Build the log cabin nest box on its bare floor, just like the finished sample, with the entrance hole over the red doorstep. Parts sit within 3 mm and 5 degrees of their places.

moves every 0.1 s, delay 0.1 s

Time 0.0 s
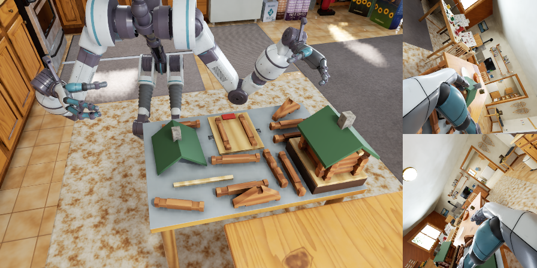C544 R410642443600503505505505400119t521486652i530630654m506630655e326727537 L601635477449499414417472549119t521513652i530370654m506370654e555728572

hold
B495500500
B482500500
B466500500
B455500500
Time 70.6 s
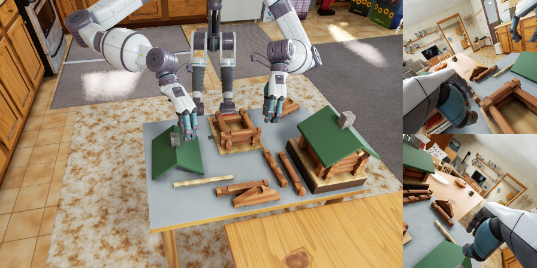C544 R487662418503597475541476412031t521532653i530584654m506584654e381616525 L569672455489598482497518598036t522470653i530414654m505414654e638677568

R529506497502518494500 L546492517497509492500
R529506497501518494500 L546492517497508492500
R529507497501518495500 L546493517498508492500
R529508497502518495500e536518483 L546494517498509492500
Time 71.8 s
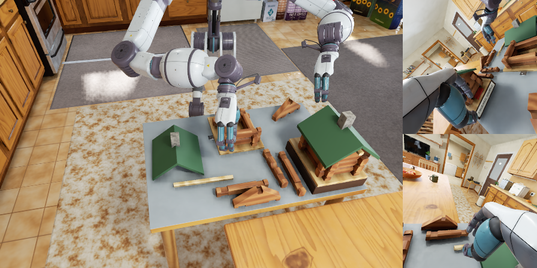C544 R526670413514596477460484410031t521532654i530584654m506584654e426640506 L622663474512595470539523589036t522470653i530414654m505414654e678636612

R530507497502517495500 L510498503499501498500
R529507497502518495500e547507494 L504499502500501499500
R529508497502518494500e547504495
R530507497502518494500e547504497
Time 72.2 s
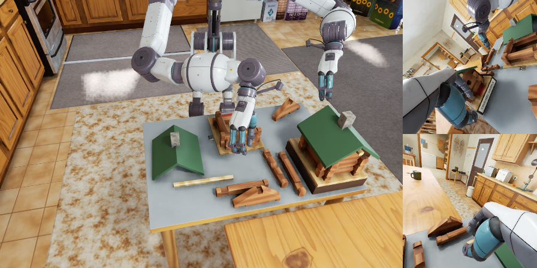C544 R539673412516596476436491423031t521532654i530584654m506584654e447644502 L625662475514594469541523588036t522470653i530414654m505414654e678634617

R530508498502517494500e548504499
R530507498502517495500e548502500
R530507497502517495500e546493497 L501500500
R529509497502517494500e540484494
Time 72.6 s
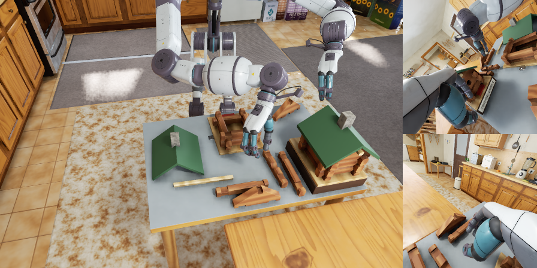C544 R554676410519595474416502445031t521532654i530584654m506584654e472645501 L625662475514594469541523588036t522470653i530414654m505414654e679634617

R528511497502517494500e536478492
R526516498502516495500e533479493
R523519498501513496500e530482495
R516521498501509497500e521486497
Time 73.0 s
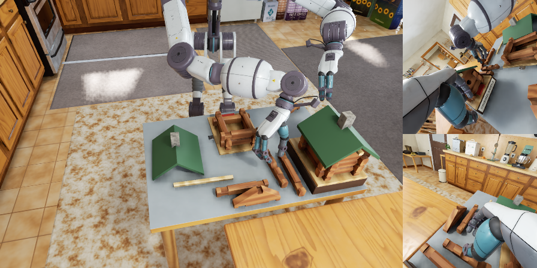C544 R564682409520594472407509465031t521532654i530584654m506584654e484638499 L626662475514594469541523588036t522470653i530414654m505414654e678634617

R510521499501506497500e513490499
R504519500e506495499 L499500500
R502513500e502497499
R500507500500500500500e500499499
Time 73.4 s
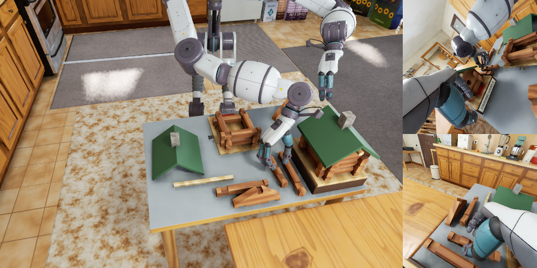C544 R568691408521593471405512472031t521532654i530584654m506584654e491633498 L625662475514594469541523588036t522470653i530414654m505414654e678634617

R500502500
hold
hold
R499504500
R499510500501501500500e501497499
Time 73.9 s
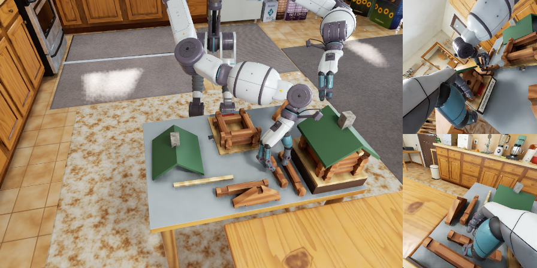C544 R568692408521593471405512472031t521532654i530584654m506584654e491633498 L625662475514594469541523588036t522470653i530414654m505414654e678634617

R500514501e502493497
R500514500e501493497
R500511500e500495498
R500507500e500495498
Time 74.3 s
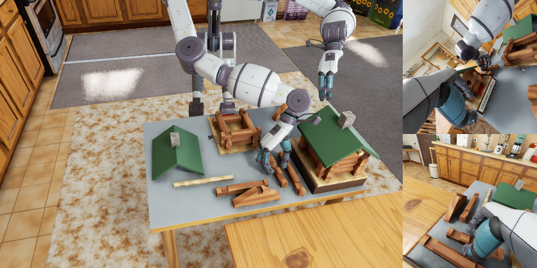C544 R568697408520594471404513473031t521532654i530584654m506584654e491631497 L625662475514594469541523588036t522470653i530414654m505414654e678634617

R500502500
hold
hold
R500501500t500505500i500497500m500497500
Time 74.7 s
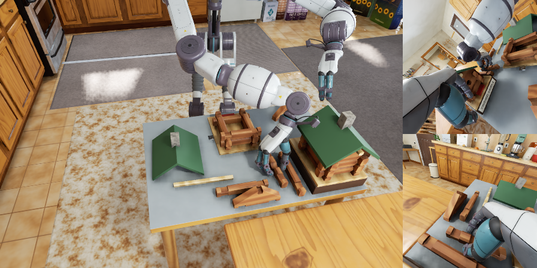C544 R568699409520594472405513473031t521532654i530584654m506584654e491630496 L625662475514594469541523588036t522470653i530414654m505414654e678634617

Rt500506500i500496500m500495500
Rt500506500i500496500m500495500
R500498500t500506500i500495500m500495500
R500493500t500500499i500495500m500499500
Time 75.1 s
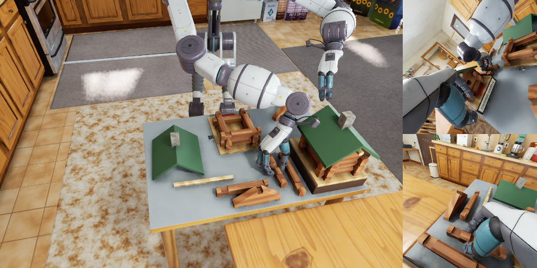C544 R568699409520594472405513473022t521537654i530580655m506580655e491630496 L625662475514594469541523588036t522470653i530414654m505414654e678634617

R500486500t500507498i500496499m500498499
R499475502500499500500t502521493i499489496m500494497e490481490
R497466505500497501500t504534488i499482493m501490496e483475486
R494459511500492501500t505536485i499478491m501488495e471479487
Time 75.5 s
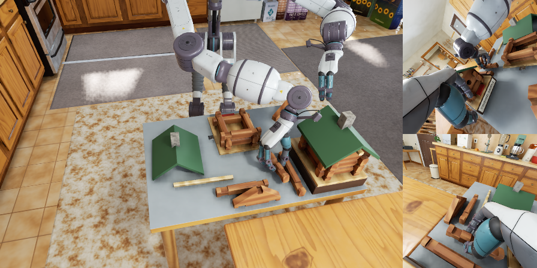C544 R568691409521593471405512472019t521539653i530579654m505579654e489626494 L626662475514594469541523588036t522470653i530414654m505414654e678634617

R490460519500488500500t505536485i500477491m501487495e460490490
R487465524500485500500e454496494
R485476528500482500500t504534486e452497496
R486484529500481500500t504533487i499478492
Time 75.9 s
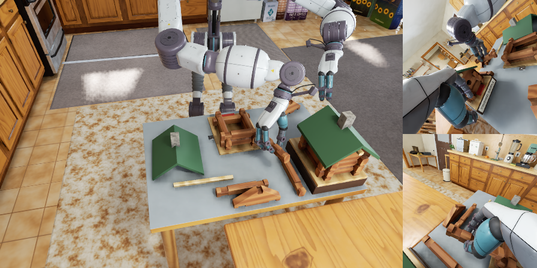C544 R563674420526593475413511451017t521541653i531578654m506579654e467620490 L625662475514594469541523588036t522470653i530414654m505414654e678634617

R486489529500481500500t504531488i498479492m500488495
R485494529501481501500
R485497529500481501500t504529489i499481493e459496503
R486499529500482500500t503528490m501489496e460496504
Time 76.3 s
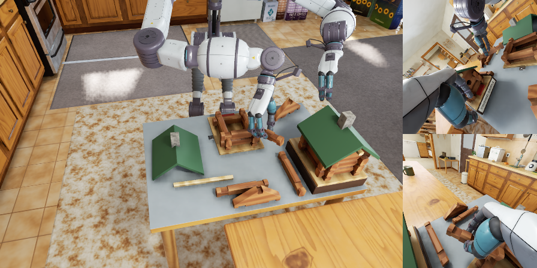C544 R557670432531593482430509429018t521540653i529579654m506579654e449619491 L625662475514594469541523588036t522470653i530414654m505414654e678634617

R486499529500482500500e460497506
R485500529500481500500e461497507
R486500528500481500500e462496509
R486501528501481500500t503527490i499482494m500490496e463496510
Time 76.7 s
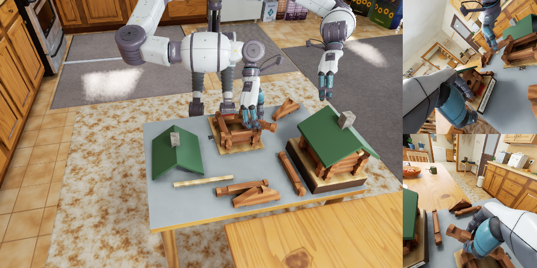C544 R552670444534593489449508414018t521540653i530578654m506579654e436618493 L625662475514594469541523588036t522470653i530414654m505414654e678634617

R486500528500481500500e464495511
R485501529500481501500e465496511
R486499529500481500500e466494512
R486500528500481500500e467494513
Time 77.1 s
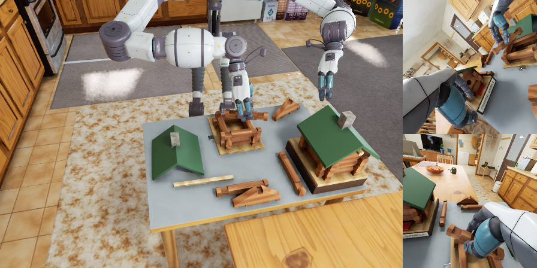C544 R546670457535594498475507403018t521540653i530579654m506579654e421616497 L625662475514594469541523588036t522470653i530414654m505414654e678634617

R486500528500482500500e468493514
R486502528500482500500e469494515
R487503527500482500500e472494515
R489508525500484500500e476497514
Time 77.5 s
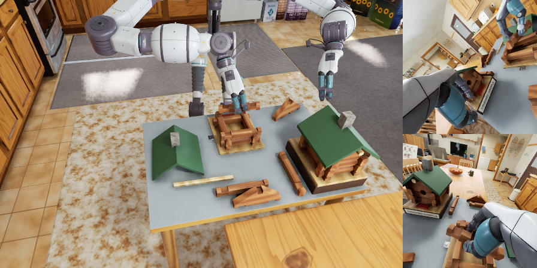C544 R540671469534594506502505400018t521540653i530579654m506579654e407613503 L625662475514594469541523588036t522470653i530414654m505414654e678634617

R490512521500486500500e479500513
R493517515500490500500e486504510
R495520509501494500500
R498517504501497500500
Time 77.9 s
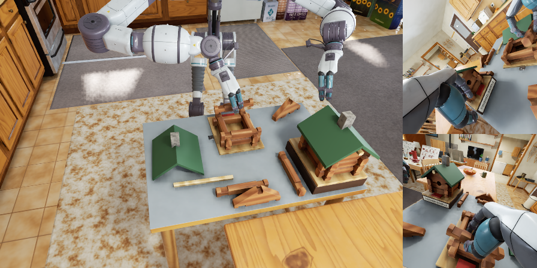C544 R536678478532594511521505402018t521540653i530579654m506579654e399614509 L625662475514594469541523588036t522470653i530414654m505414654e678634617

R499512501
R500506500
hold
hold
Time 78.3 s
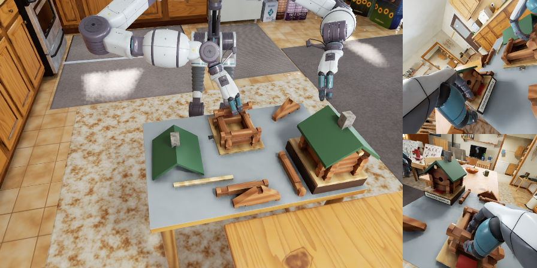C544 R536681478532594512522505402018t521540653i530579654m506579654e398616510 L625662475514594469541523588036t522470653i530414654m505414654e678634617

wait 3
R500500501498499503500
R500500501496499507500
R501499501496500508500
R502499501496500507500
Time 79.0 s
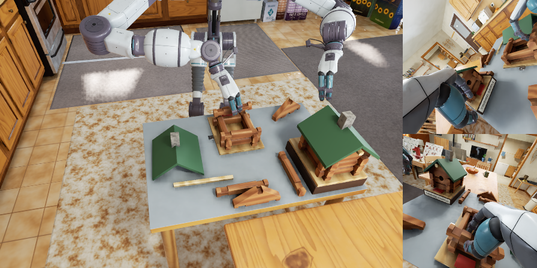C544 R536681478525596509522503403018t521540653i530579654m506579654e402615507 L625662475514594469541523588036t522470653i530414654m505414654e678634617

R501499500497500505500
hold
hold
hold
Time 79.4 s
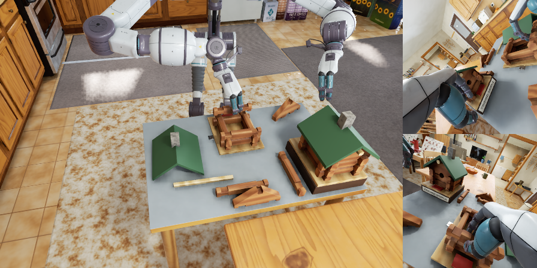C544 R536681478520598506522501402018t521540653i530579654m506579654e404615506 L626662475514594469541523588036t522470653i530414654m505414654e678634617

R500503501e501498499
R500507501501500500500
R500508500
R499509500
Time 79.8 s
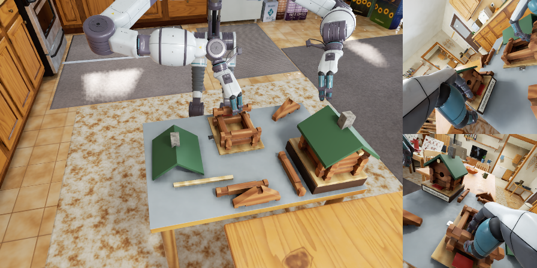C544 R536682479520598506522502402018t521540653i530579654m506579654e404614506 L625662475514594469541523588036t522470653i530414654m505414654e678634617

R499508500
R500507499
R500506500
R500505500
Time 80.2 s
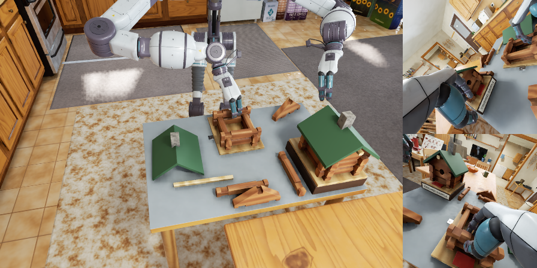C544 R536686478520598507522502402018t521540653i530579654m506579654e404617506 L625662475514594469541523588036t522470653i530414654m505414654e678634617

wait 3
R500501500t501514496i500490497m500494498
Rt499500500i500499500m500499500
Rt500499500i500501500m500501500
hold
R500499500t500500499i500501500m500501500
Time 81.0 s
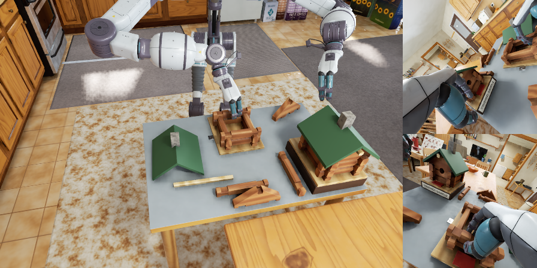C544 R536687478520598507522502402021t521538653i530580655m506579655e404617507 L625662475514594469541523588036t522470653i530414654m505414654e678634617

R500497500i500501500m500501500
R500493500t500495500i500505500m500505500
R500488500t500493501i500506500e501491497
R502479497500502500500i500504500e504486493
